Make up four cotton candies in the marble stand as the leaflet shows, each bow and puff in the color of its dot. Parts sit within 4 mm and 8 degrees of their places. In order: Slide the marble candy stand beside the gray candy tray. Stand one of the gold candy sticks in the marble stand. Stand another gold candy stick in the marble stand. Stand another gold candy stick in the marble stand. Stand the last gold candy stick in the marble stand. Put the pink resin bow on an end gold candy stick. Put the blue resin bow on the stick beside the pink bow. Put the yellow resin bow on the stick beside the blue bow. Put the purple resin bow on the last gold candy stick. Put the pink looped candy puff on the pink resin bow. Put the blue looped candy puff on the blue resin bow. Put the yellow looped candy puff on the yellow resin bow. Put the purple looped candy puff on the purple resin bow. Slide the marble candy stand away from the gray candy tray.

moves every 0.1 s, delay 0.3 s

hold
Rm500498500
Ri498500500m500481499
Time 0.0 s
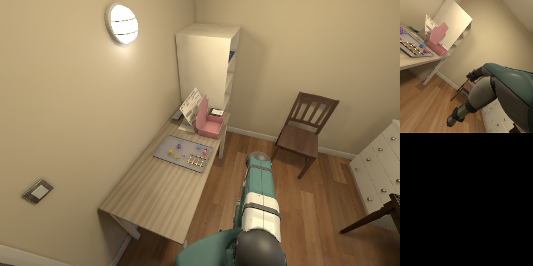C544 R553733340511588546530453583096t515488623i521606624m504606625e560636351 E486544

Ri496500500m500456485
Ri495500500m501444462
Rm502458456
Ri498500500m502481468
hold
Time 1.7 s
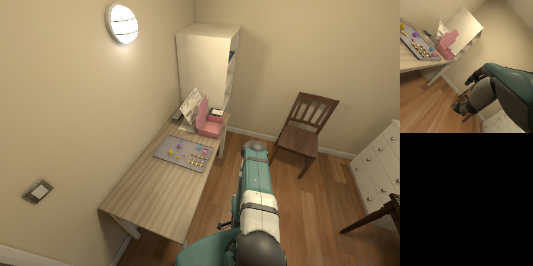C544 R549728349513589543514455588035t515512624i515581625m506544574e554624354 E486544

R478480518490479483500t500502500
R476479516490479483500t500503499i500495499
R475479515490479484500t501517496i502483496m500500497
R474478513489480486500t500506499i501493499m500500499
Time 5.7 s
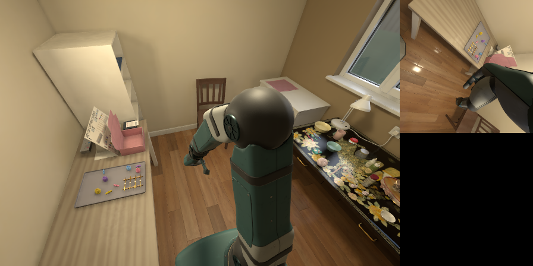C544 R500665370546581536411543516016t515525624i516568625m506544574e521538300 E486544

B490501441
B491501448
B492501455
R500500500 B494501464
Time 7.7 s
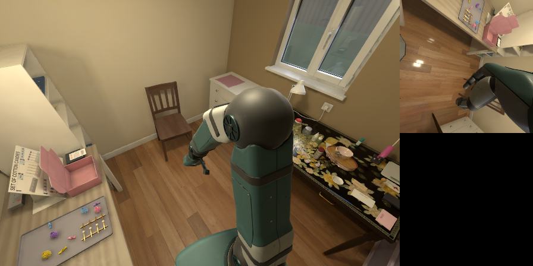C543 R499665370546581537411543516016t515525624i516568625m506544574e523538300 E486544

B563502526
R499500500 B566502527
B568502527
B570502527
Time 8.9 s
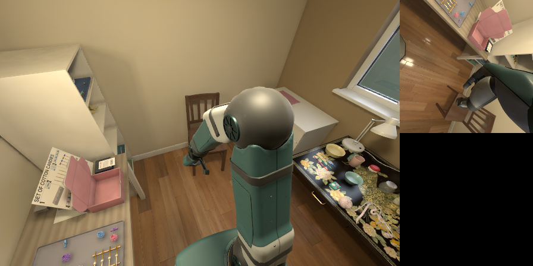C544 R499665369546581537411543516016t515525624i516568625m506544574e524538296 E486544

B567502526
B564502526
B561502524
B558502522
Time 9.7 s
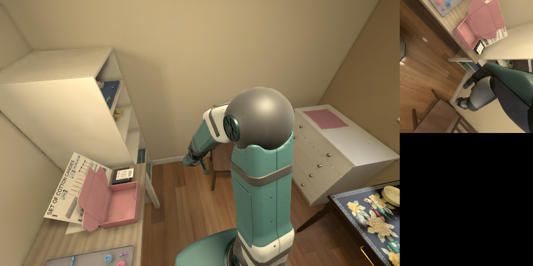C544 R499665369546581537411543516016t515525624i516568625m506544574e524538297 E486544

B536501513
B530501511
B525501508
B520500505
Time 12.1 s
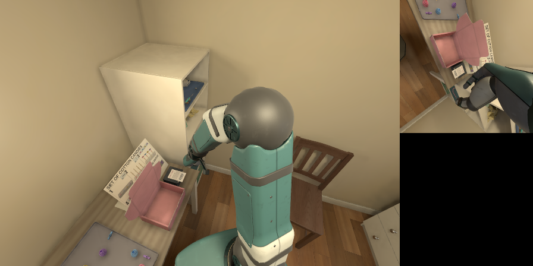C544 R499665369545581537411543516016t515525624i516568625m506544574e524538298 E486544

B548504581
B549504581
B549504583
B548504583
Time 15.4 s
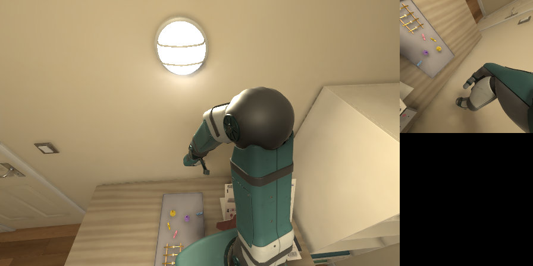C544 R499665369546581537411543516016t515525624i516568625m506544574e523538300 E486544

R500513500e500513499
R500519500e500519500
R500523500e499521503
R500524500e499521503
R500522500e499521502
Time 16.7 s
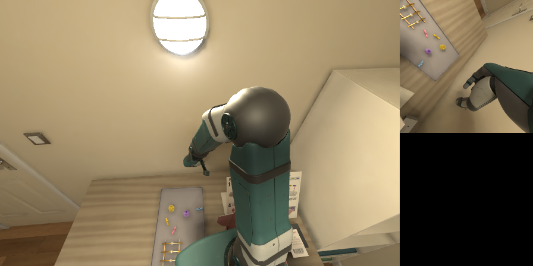C544 R499667369546581537411543516016t515525624i516568625m506544574e522539301 E486544

R500519500e500520499
R500515500e502518495
R500508500e502512495
hold
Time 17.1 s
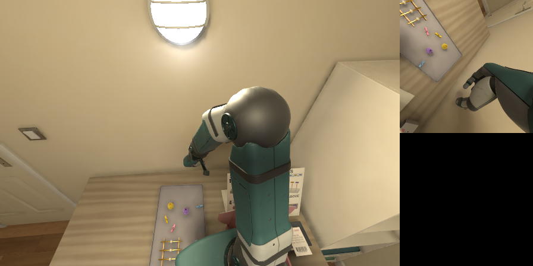C544 R499666369546581537411543516016t515525624i516568625m506544574e522539301 E486544

hold
hold
hold
hold
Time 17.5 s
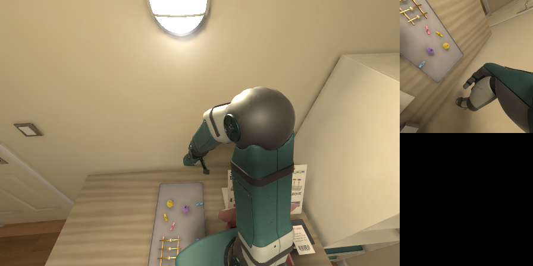C544 R499664369546581537411543516016t515525624i516568625m506544574e523538300 E486544

E494508
E479531
E459559
E446578
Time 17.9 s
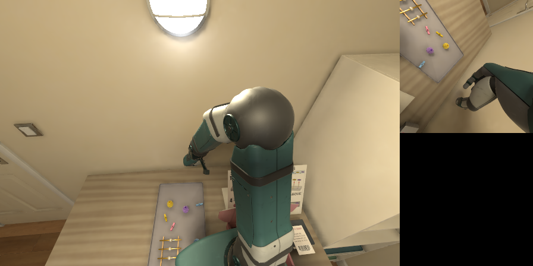C544 R499665369546581537411543516016t515525624i516568625m506544574e523538300 E485544

E448576
E464554
hold
hold
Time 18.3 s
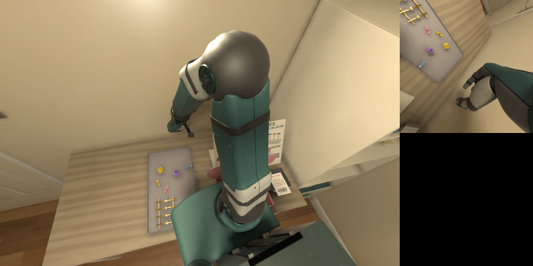C557 R476660370539581544410543500016t515525624i516568625m506544574e511534306 E476558

hold
R501500500
hold
hold
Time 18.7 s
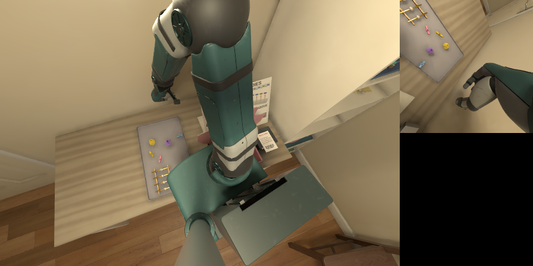C565 R463658370535581547410543492016t515525624i516568625m506544574e504532309 E471566

R508506508499498497500
R517514517498497493500
R526521527497495491500
R532525533496494490500
R536527535495494490500
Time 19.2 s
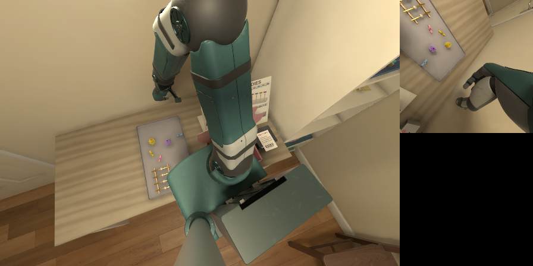C566 R466660372536580547412546490016t515525624i516568625m506544574e504533311 E470566

R539528536495493491500
R540528537496493492500
R541528538496493493500
R541528537496493494500
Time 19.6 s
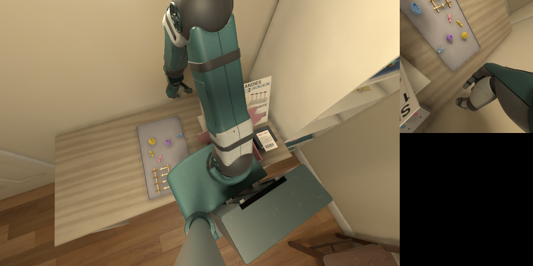C566 R479671386544577546421557479016t515525624i516568625m506544574e502539324 E470566

R541529535496494495500
R540530534496493496500
R540532533496493497500
R540534531497493497500
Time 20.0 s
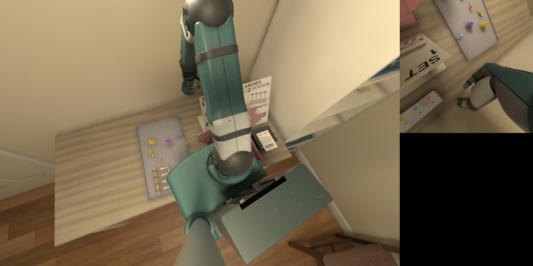C566 R494682400547576545429562468016t515525624i516568625m506544574e505551341 E470566

R538534528497492498500
R534534525498492498500
R529533521498493499500
R518527513499496499500
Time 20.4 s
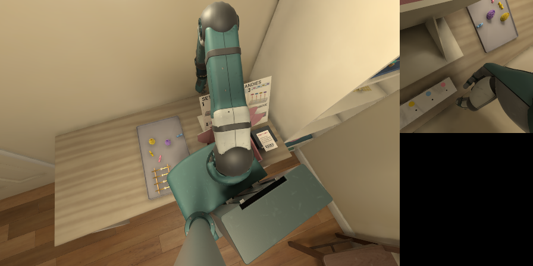C566 R511696414546576545436564457016t515525624i516568625m506544574e512565355 E470566

R507518505500498500500
R501513501
R500511500
R500507500
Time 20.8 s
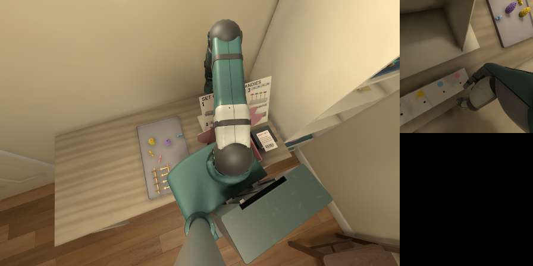C566 R523711423543577547442563449016t515525624i516568625m506544574e518580363 E470566

hold
hold
hold
R500500500
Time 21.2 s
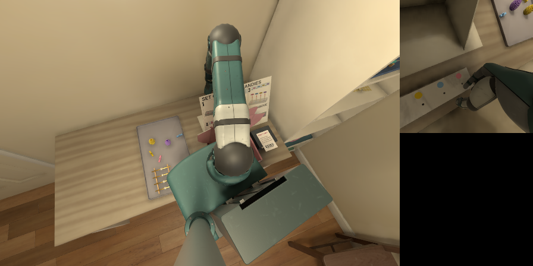C566 R523715424543577547442563449016t515525624i516568625m506544574e518584365 E470566

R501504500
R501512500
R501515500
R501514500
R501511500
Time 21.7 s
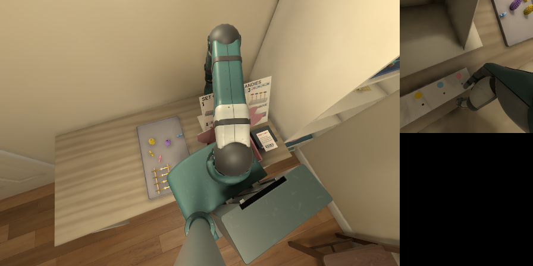C566 R524715424543577547442564449016t515525624i516568625m506544574e518584365 E470566

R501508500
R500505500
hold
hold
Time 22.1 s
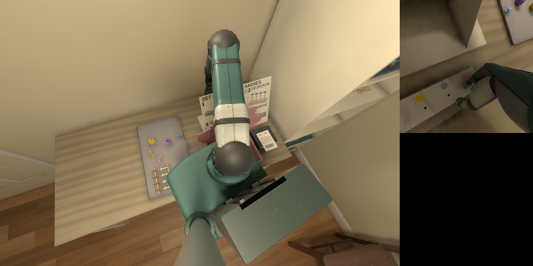C566 R524721424543577547442564449016t515525624i516568625m506544574e519590367 E470566

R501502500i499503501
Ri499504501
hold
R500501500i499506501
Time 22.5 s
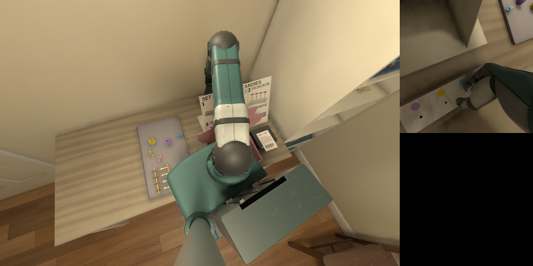C566 R524722424543577547442564449015t515525624i516566625m506544574e519590367 E470566

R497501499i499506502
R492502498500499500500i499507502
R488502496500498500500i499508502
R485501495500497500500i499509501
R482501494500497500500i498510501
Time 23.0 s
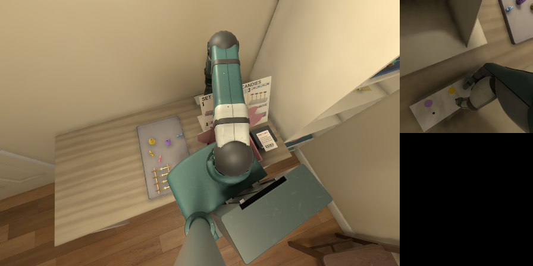C566 R523722424543577547442564449014t515525624i515565625m506544574e518590367 E470566

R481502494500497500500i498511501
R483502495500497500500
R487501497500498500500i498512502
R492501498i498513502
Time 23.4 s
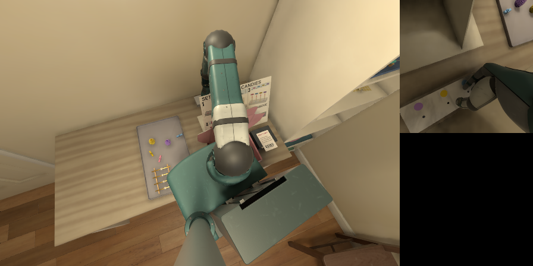C566 R517722422541577549444564447014t515525624i516565625m506544574e515589366 E470566

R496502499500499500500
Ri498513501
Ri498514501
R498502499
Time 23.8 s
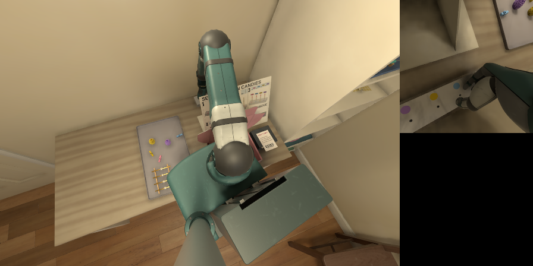C566 R512722421540577550445564446015t515525624i515565625m506544574e511589366 E470566

R495502498500499500500i498515501
R490502496500498500500
R485502494500498500500i498516502
R482502493500497500500
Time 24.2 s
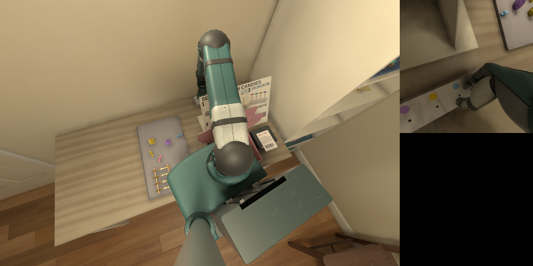C566 R511722421539577551446564446015t515525624i515566625m506544574e511589366 E470566

R478503492500496500500
R476503491500496500500
R475503491501495500500i498516501
R477503491501495500500
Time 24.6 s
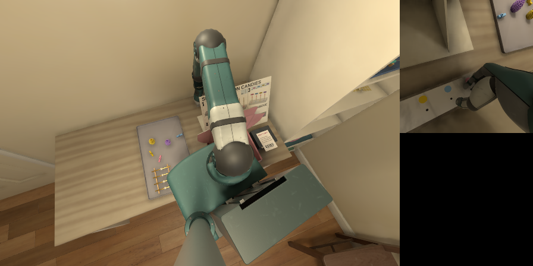C566 R506722419538577552447564444015t515525624i515567625m506544574e508588365 E470566

R482503492500497500500
R486503495500498500500i498517501
R492503497
hold
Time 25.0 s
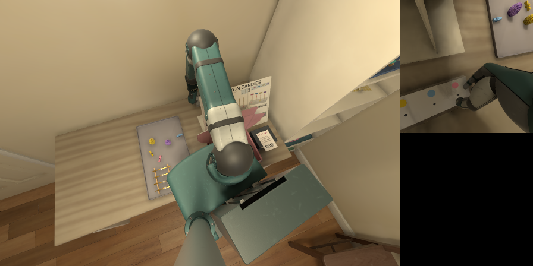C566 R496722415533576556451565441015t515525624i515567625m506544574e502587363 E470566

hold
Ri497517502
hold
Ri497518502
hold
R501501501
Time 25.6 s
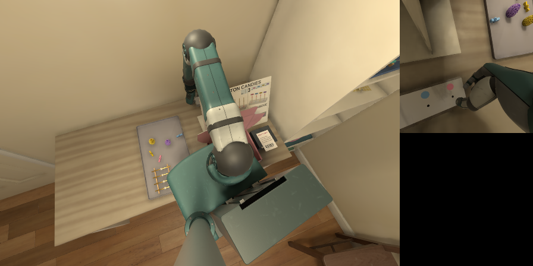C566 R493722414533576556452565441015t515525624i515567625m506544574e500586363 E470566

R504498504499501500500
R509497509499502500500i498517500
R514498513500503500500
R516502515500504500500i499508499
R516505514500504500500i500502500
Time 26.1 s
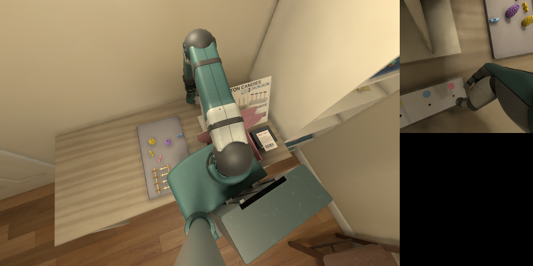C566 R494721415533576556452564441018t515525624i514572627m506544574e500586362 E470566

R513507511i501500500
R510508507501502500500i501498500
R507510505i501498500
R505510504i501499500
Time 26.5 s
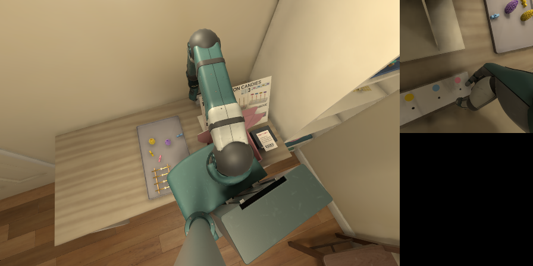C566 R499720420536576553449564443021t515525624i513579626m506544574e504587364 E470566

Ri501500501
hold
R505506503i501502502
hold
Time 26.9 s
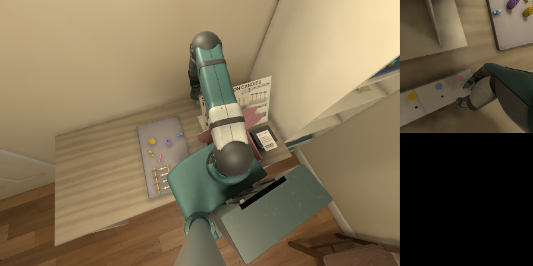C566 R501721422537576553448564444017t515525624i514571625m506543574e505589365 E470566

hold
Ri500505501
Ri500506501
Ri499507501
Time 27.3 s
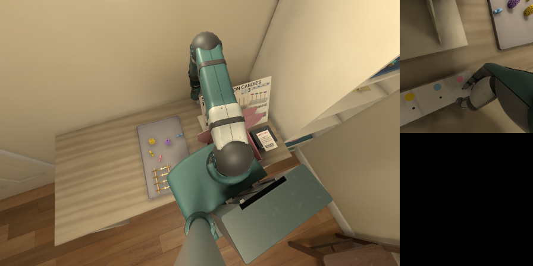C566 R501722422537576553447564444015t515525624i515567625m506543574e505590365 E470566

Ri499508501
hold
Ri499510501
R501501500i499510502
